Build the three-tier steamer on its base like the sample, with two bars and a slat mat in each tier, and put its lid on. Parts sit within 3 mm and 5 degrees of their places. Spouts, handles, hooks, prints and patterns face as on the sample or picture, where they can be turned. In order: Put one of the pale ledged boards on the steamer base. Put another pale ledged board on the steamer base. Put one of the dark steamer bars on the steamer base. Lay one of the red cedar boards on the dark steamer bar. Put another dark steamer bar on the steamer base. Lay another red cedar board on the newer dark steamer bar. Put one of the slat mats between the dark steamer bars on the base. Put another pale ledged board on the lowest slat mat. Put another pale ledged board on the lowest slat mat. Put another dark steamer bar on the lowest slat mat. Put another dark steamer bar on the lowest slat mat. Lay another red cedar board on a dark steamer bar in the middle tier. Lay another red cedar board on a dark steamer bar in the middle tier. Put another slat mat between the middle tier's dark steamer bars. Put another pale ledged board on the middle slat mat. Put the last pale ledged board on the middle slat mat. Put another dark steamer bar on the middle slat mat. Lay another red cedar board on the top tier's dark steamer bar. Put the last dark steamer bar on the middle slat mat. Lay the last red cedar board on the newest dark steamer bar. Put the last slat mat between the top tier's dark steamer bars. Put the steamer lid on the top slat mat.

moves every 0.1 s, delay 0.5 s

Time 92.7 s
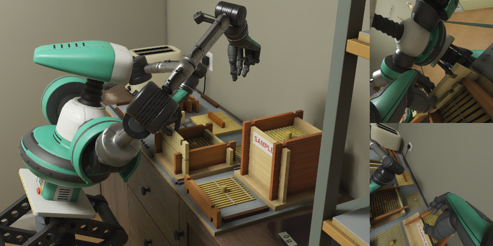C524 R536619594500600500549500587031t515524624i524570625m506569625r490540566l479539559e479614518 L488679622514594470592499539008t515465624i523442626m506442625r490460566l478461559e453652703

Lt500501500i500499500m500499500
Lt500501500i500499500m500499500
Lt500502500i500498500m500498500
Lt500502500i500498500m500498500
Lt500502500i500497500m500497500
L499494500t500505500i500494500m500495500
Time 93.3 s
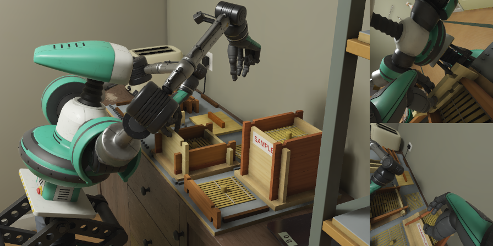C524 R536619594500600500549500587031t515524624i524570625m506569625r490540566l479539559e479614518 L488680622514594470592499539008t515465624i523441626m506442626r490460566l478461559e453653703

L499485500t500510500i500490500m500490500e499491498
L498478505500496500500t500508500i500492499e494487503
L497476513502490500500
L495482522503485501500
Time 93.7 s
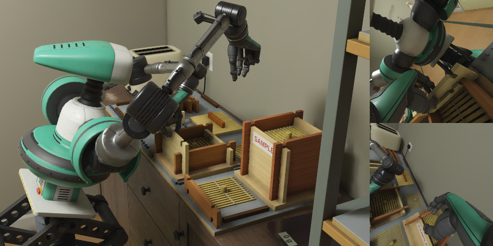C524 R536619594500600500549500587031t515524624i524570625m506569625r490540566l479539559e479614518 L488679622514594470592499539013t515468624i523439626m506440626r490460566l478461559e453653703

L493488528504483501500
L492495531504482502500e472496524
L493499531503481502500e469496524
L493502530503481502500e470500522
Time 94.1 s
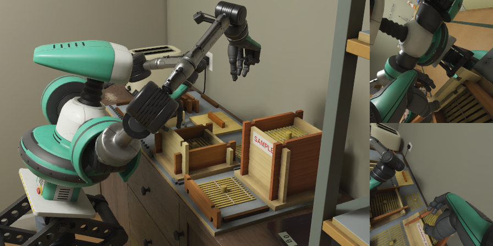C524 R536619594500600500549500587031t515524624i524570625m506569625r490540566l479539559e479614518 L487673624515595471590499543031t515476624i523430626m506430626r490460566l478461559e452649703

L493504530503482502500e471504520
L494503530504482502500e471501517
L493505530504481503500
L493506530503481503500
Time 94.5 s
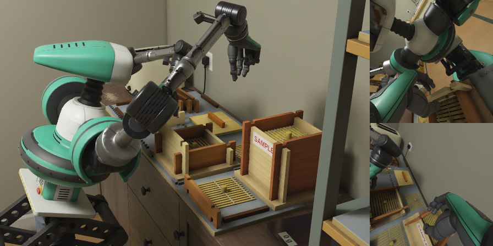C524 R536619594500600500549500587031t515524624i524570625m506569625r490540566l479539559e479614518 L485669636519596480577498564033t515477624i523429625m506429626r490460566l478461559e443647711

L494506531502482503500
L494506531502482503500
L494507530503482504500
L494507530503482504500e472503508
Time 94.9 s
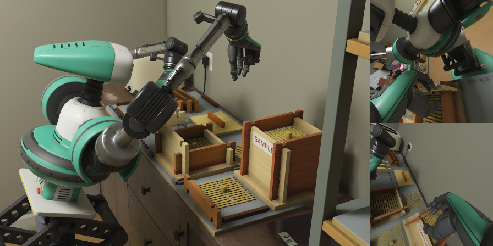C524 R536619594500600500549500587031t515524624i524570625m506569625r490540566l479539559e479614518 L482671649521597490557496582033t515477624i523429625m506429626r490460566l478461559e430647720

L495507530502481503500e472503506
L495507530502481503500e474504505
L494508530501482504500
L494509530501482504500
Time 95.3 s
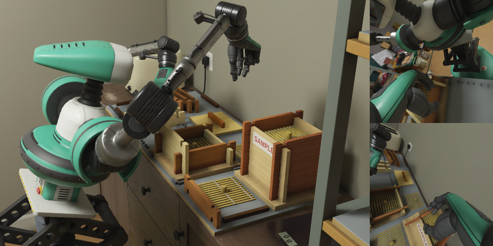C524 R536619594500600500549500587031t515524624i524570625m506569625r490540566l479539559e479614518 L479673662518598499533495594033t515477624i523429625m506429626r490460566l478461559e417650726

L494510529501482504500
L495511529501482504500
L495513529501481504500
L496515526500482504500
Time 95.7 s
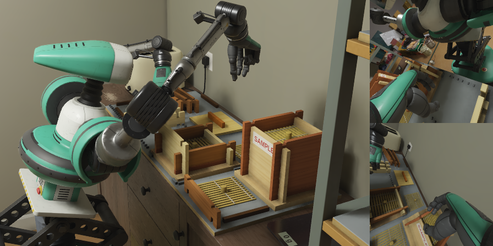C524 R536619594500600500549500587031t515524624i524570625m506569625r490540566l479539559e479614518 L477677675512599506506494600033t515477624i523429625m506429626r490460566l478461559e406652728

L496518521500483504500
L498519514500486503500
L499517506500491501500
L500511501500496501500
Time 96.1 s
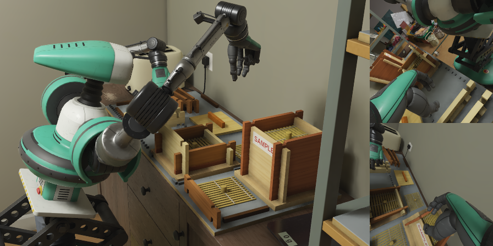C524 R536619594500600500549500587031t515524624i524570625m506569625r490540566l479539559e479614518 L474681688504600508480493598033t515477624i523429625m506429626r490460566l478461559e396655730

L500504500
hold
hold
L499507500t500496500i500502500m500504499
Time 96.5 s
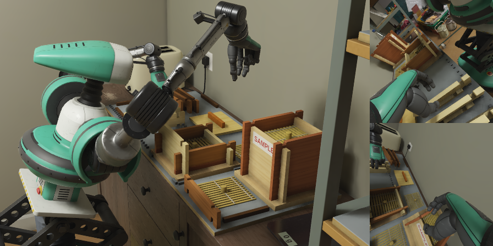C524 R536619594500600500549500587031t515524624i524570625m506569625r490540566l479539559e479614518 L473688695497600508461491592033t515477624i523429625m506429626r490460566l478461559e389659730

L499515500t500495500i500504500m500506499
L499518500t500495500
L500516500t500496500i500504500m500505500
L500510500t500496500i500504500m500504500
Lt500496500i500504500m500504500
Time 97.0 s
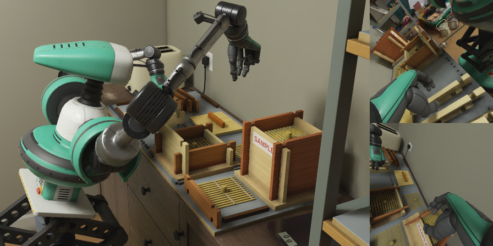C524 R536619594500600500549500587031t515524624i524570625m506569625r490540566l479539559e479614518 L473691696496600508457491590033t515477624i523429625m506429626r490460566l478461559e388660729

Lt500496500i500504500m500504500
Lt500496500i500504500m500504500
Lt500496500i500504500m500504500
Lt500496500i500504500m500505500
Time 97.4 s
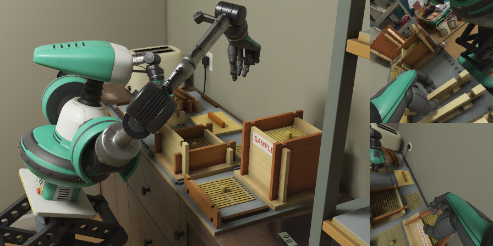C524 R536619594500600500549500587031t515524624i524570625m506569625r490540566l479539559e479614518 L472698696496600508458491590022t515472624i523433625m506435625r490460566l478461559e387661729

Lt500493499i498503500m499504499
Lt502485495i498506498m499506497
Li498506498
Lt502486495i498506498
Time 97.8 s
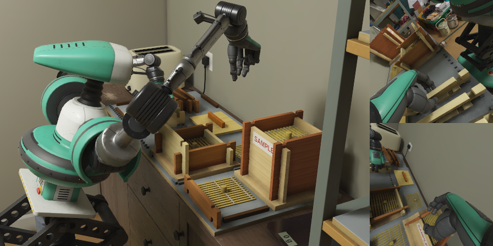C524 R536619594500600500549500587031t515524624i524570625m506569625r490540566l479539559e479614518 L472699696496600508458491590013t515467624i523438625m506440625r490460566l478461559e386662729

Lm500507497
hold
Lt502488496
hold
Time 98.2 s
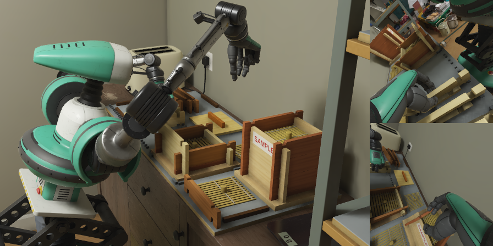C524 R536619594500600500549500587031t515524624i524570625m506569625r490540566l479539559e479614518 L472698696496600508458491590009t515465625i522441625m505442626r490460566l478461559e386662729

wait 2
L500490499
L500479499
L500464499e505489501
L500454499501499500500e508486500
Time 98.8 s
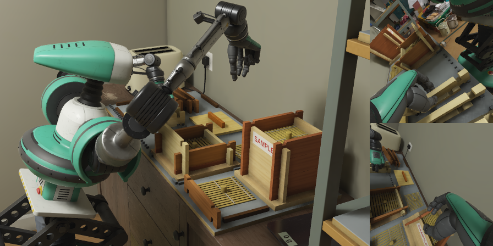C524 R536619594500600500549500587031t515524624i524570625m506569625r490540566l479539559e479614518 L472698696496600508458491590008t515464624i521441625m505441625r490460566l478461559e386662729

L502452497500493500500e508486499
L505456494499487500500
L508460491500483500500
L512464487500482500500
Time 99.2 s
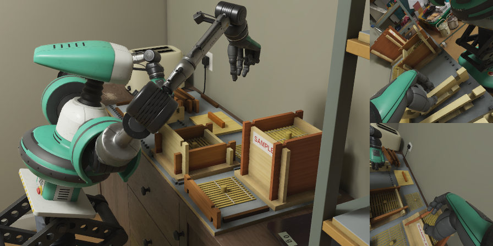C524 R536619594500600500549500587031t515524624i524570625m506569625r490540566l479539559e479614518 L472693696496600508458491590007t516464624i520441625m505442625r490460566l478461559e387661729

L517469482499481499500
L520474478499481499500
L522480475500481499500e518480495
L525485473500480499500
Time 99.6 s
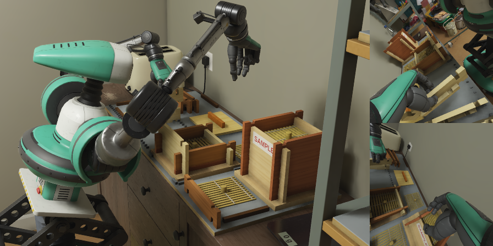C524 R536619594500600500549500587031t515524624i524570625m506569625r490540566l479539559e479614518 L474674694496600507447492584007t516464624i520441625m505442625r490460566l478461559e390655729

L526491472500480499500
L527496471499481499500
L526500470499481499500
L526502470500481499500
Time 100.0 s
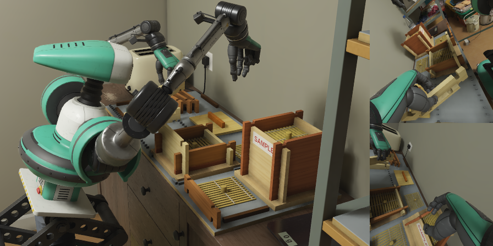C524 R536619594500600500549500587031t515524624i524570625m506569625r490540566l479539559e479614518 L481661686495600505426492567007t516464624i520441625m505442625r490460566l478461559e397649729

L527503470500481499500e526480485
L527504471500480499500e526478482
L526505471500480499500e527480480
L526505471500481498500e529481477
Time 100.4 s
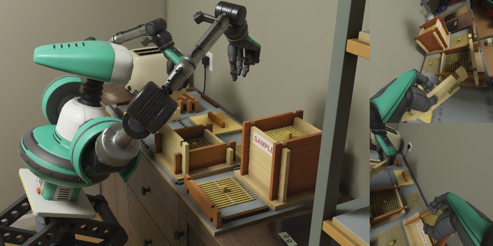C524 R536619594500600500549500587031t515524624i524570625m506569625r490540566l479539559e479614518 L493658674494600503410493543007t516464624i520441625m505442625r490460566l478461559e407641726

L527507471500481498500e530482474
L527507471500481499500e530482470
L525509471500480499500
L525511472500481499500
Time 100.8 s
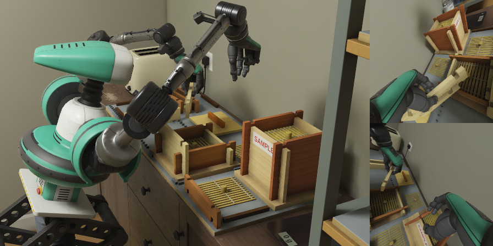C524 R536619594500600500549500587031t515524624i524570625m506569625r490540566l479539559e479614518 L504660662494600502402494516007t516464624i520441625m505442625r490460566l478461559e418633719

L523515475500482499500
L518519479500483499500
L510519488500487499500
L504516496500493499500
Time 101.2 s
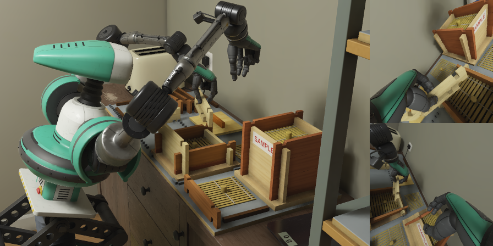C524 R536619594500600500549500587031t515524624i524570625m506569625r490540566l479539559e479614518 L515663650495600500401495489007t516464624i520441625m505442625r490460566l478461559e431626708

L500509500500497499500e501499497
L499503500
hold
hold
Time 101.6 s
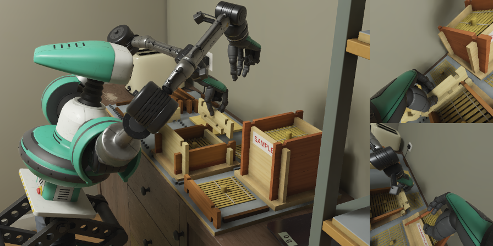C524 R536619594500600500549500587031t515524624i524570625m506569625r490540566l479539559e479614518 L524670640496600499407496464007t516464624i520441625m505442625r490460566l478461559e443623695

L499500500499502500500
L499501500499504500500
L499502500499505499500
L499503500498505499500
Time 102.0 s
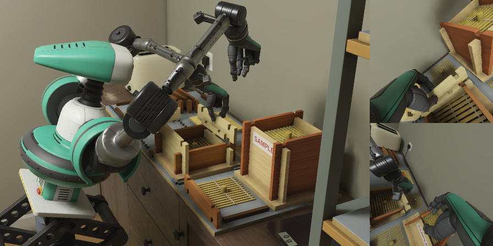C524 R536619594500600500549500587031t515524624i524570625m506569625r490540566l479539559e479614518 L525674639497600499408497460007t516464624i520441625m505442625r490460566l478461559e444623693

L499504500498504499500
L499504500499503499500
L499507500499502500500
L499510500
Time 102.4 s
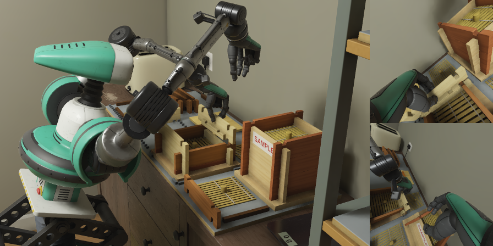C524 R536619594500600500549500587031t515524624i524570625m506569625r490540566l479539559e479614518 L525674639497600498407497463007t516464624i520441625m505442625r490460566l478461559e444623694

L500510500
L500508500
hold
L499501500
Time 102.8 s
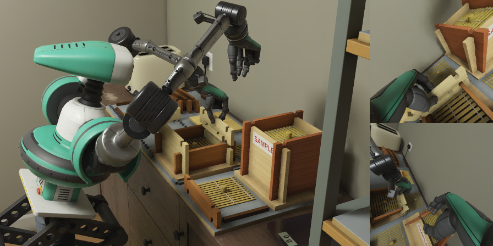C524 R536619594500600500549500587031t515524624i524570625m506569625r490540566l479539559e479614518 L524676639499600497405498469007t516464624i520441625m505442625r490460566l478461559e443625697

hold
hold
hold
Lt501491497i500505498m500505498
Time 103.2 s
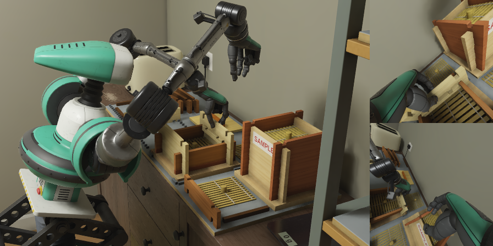C524 R536619594500600500549500587031t515524624i524570625m506569625r490540566l479539559e479614518 L524680639498600496405497469007t516464624i520441625m505442625r490460566l478461559e444626698

Lt500497499i500502499m500502499
Lt500501500i500499500m500499500
Lt500501500i500499500m500498500
Lt500502500i500498500m500498500
Lt500502500i499497500m500497500
L500499500i500499500m500499500
L500492500t500506500i500494500m500494500
L499482500t499510500i502492500m500491500e496492497
L492476510501496500500i502493500m501492500
L483474524501490499500i503496500m501495500
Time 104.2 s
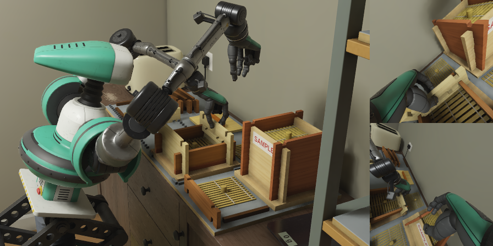C524 R536619594500600500549500587031t515524624i524570625m506569625r490540566l479539559e479614518 L524680639498600496405497469012t516466624i521439625m505440625r490460566l478461559e444626698

L475482537500485499500i502499500
L470493544500483500500e468496523
L468502547501483501500e469502525
L468507547501482501500e472512528
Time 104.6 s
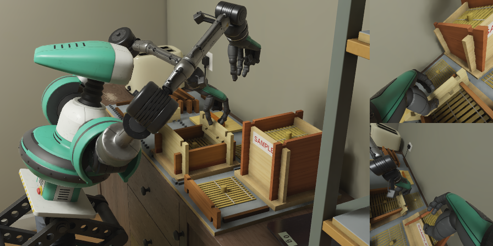C524 R536619594500600500549500587031t515524624i524570625m506569625r490540566l479539559e479614518 L524676640498600496405497469026t516473624i521432625m505433625r490460566l478461559e443625697

L469510547501482500500
L469512547501482501500
L469511547501483501500
L468511546501483501500
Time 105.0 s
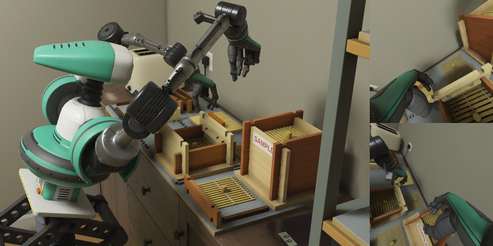C524 R536619594500600500549500587031t515524624i524570625m506569625r490540566l479539559e479614518 L513670655500600496414498449032t515477624i524430625m506430625r490460566l478461559e433622704

L468512546501482500500e466514516
L469512547501482501500e466515514
L469512547501482501500e467519513
L469512546501482501500e467522512
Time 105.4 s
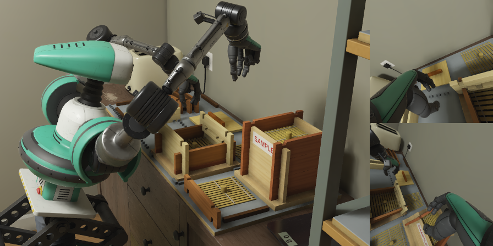C524 R536619594500600500549500587031t515524624i524570625m506569625r490540566l479539559e479614518 L500674675501600497429498429032t515477624i524430625m506430625r490460566l478461559e420627715

L469512546501482501500e467523510
L469512547501482501500e470526508
L468512547501482501500e471531507
L468512546501483501500e471530504
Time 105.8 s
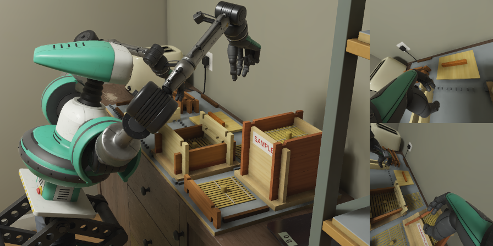C524 R536619594500600500549500587031t515524624i524570625m506569625r490540566l479539559e479614518 L487679694501600498449499414032t515477624i524430625m506430625r490460566l478461559e406634723

L469512546501483501500
L469512547501482501500
L469512547501482501500
L469512546501482501500
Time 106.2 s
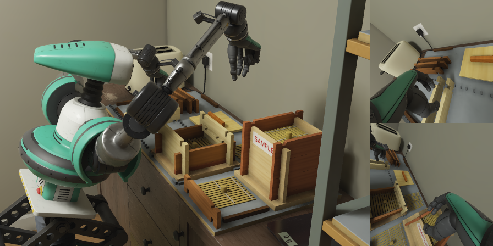C524 R536619594500600500549500587031t515524624i524570625m506569625r490540566l479539559e479614518 L474684713501600499473499404032t515477624i524430625m506430625r490460566l478461559e392644727

L469512547501482501500
L469514547501482501500
L470515545501483501500
L472516542501484501500
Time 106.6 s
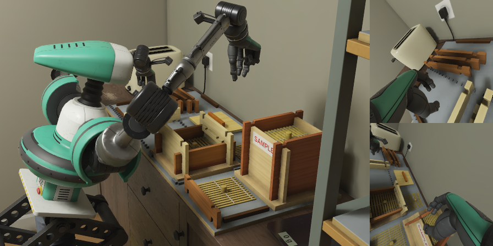C524 R536619594500600500549500587031t515524624i524570625m506569625r490540566l479539559e479614518 L461688733501600499498499400032t515477624i524430625m506430625r490460566l478461559e380656728

L479516532501487500500
L487515519501491500500
L494510508501495500500
L498504503
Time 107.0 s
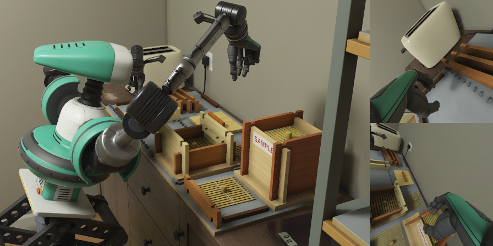C524 R536619594500600500549500587031t515524624i524570625m506569625r490540566l479539559e479614518 L448694752500600500523500403032t515477624i524430625m506430625r490460566l478461559e371664726

hold
hold
L500506499t500498500i500501500m500501500
L500512499t500495500i500505500m500505500
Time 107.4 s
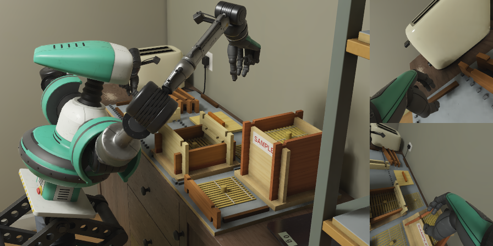C524 R536619594500600500549500587031t515524624i524570625m506569625r490540566l479539559e479614518 L440700763500600500539500408032t515477624i524430625m506430625r490460566l478461559e368667724

L500514500t500495500
L500511500t500495500i500505500m500505500
L500507500t500496500i500505500m500505500
Lt500496500i500505500m500505500
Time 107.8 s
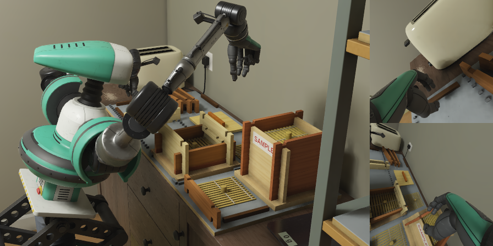C524 R536619594500600500549500587031t515524624i524570625m506569625r490540566l479539559e479614518 L440701764500600501540501408032t515477624i524430625m506430625r490460566l478461559e367668724

Lt500496500i500505500m500505500
Lt500496500i500506500m500505500
Lt500496500i500505500m500505500
Lt500496500i500506500m500505500
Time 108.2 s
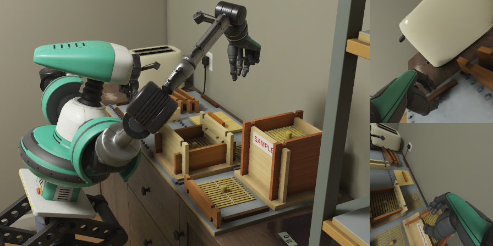C524 R536619594500600500549500587031t515524624i524570625m506569625r490540566l479539559e479614518 L440706764500600501540501408021t515471624i524435625m506435625r490460566l478461559e367668724

Lt500494499i498505498m499506497
Lt501486496i498505498
Lm499504497
Lm500503499
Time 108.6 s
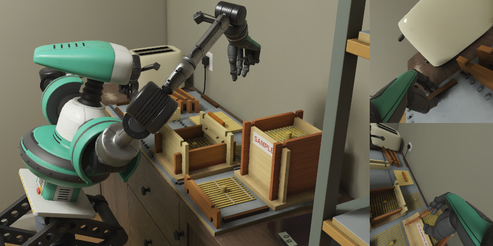C524 R536619594500600500549500587031t515524624i524570625m506569625r490540566l479539559e479614518 L440707764500600501540501408011t515467624i524441626m506441625r490460566l478461559e367668724

hold
Lt501488496i499506498m500505498
Lt501489496
hold
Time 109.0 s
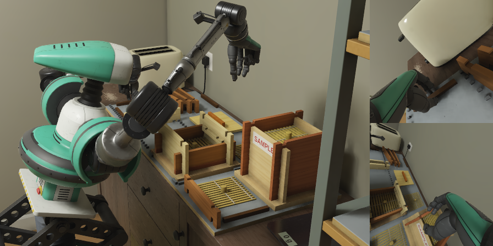C524 R536619594500600500549500587031t515524624i524570625m506569625r490540566l479539559e479614518 L440707764500600501540501408008t515466625i523443625m505444625r490460566l478461559e367668724

hold
hold
L500489499
L501479498500501500500
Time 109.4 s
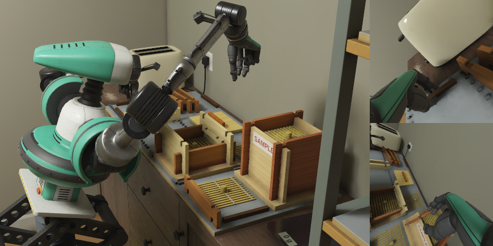C524 R536619594500600500549500587031t515524624i524570625m506569625r490540566l479539559e479614518 L440707764500600501540501408008t515465624i523442626m506442625r490460566l478461559e367668724

L504472490500507500500
L508471481500514500500
L512473474500518500500
L515478469500520500500
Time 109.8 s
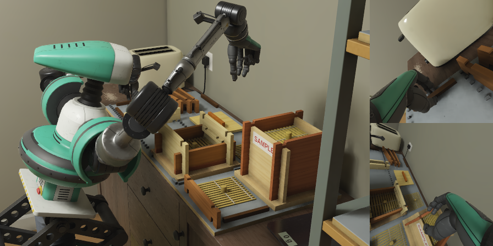C524 R536619594500600500549500587031t515524624i524570625m506569625r490540566l479539559e479614518 L440706764500600501540501408008t515465624i522442626m505443625r490460566l478461559e367668724

L517483466500520500500
L517486465500520500500
L517488464500520500500
L518489464500520500500
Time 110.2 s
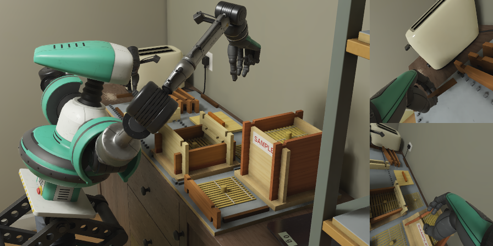C524 R536619594500600500549500587031t515524624i524570625m506569625r490540566l479539559e479614518 L443695759500600501527501404008t515465624i522442626m505443625r490460566l478461559e367668724

L518490463499520500500
L518491463499520500500
L518492463499520500500
L517492464500519500500
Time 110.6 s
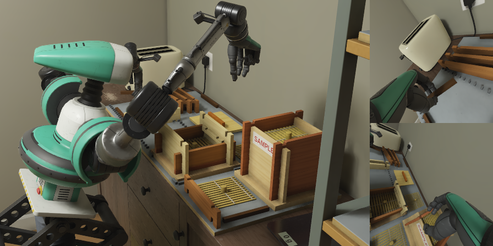C524 R536619594500600500549500587031t515524624i524570625m506569625r490540566l479539559e479614518 L450688744500600502499502400008t515465624i522442626m505443625r490460566l478461559e368666724

L518492464500519499500
L518492463499520499500
L518492463499520500500
L517492463500520500500e513484501
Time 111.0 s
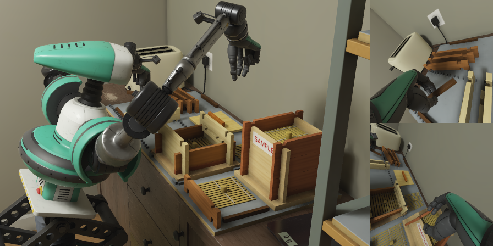C524 R536619594500600500549500587031t515524624i524570625m506569625r490540566l479539559e479614518 L457684729500600501470501405008t515465624i522442626m505443625r490460566l478461559e371663725

L518492464500520500500
L518491464499520500500
L518492463499520500500
L518492464499519500500
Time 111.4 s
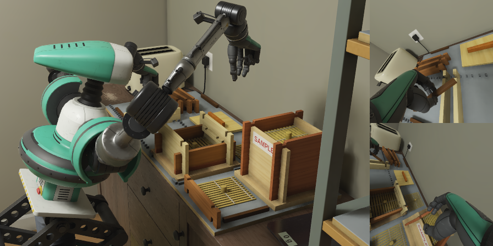C524 R536619594500600500549500587031t515524624i524570625m506569625r490540566l479539559e479614518 L465681713501600501444501417008t515465624i522442626m505443625r490460566l478461559e376659727

L518492464499519499500
L518492463499520499500
L517492463500520500500e521483497
L518492464500520500500e522482495
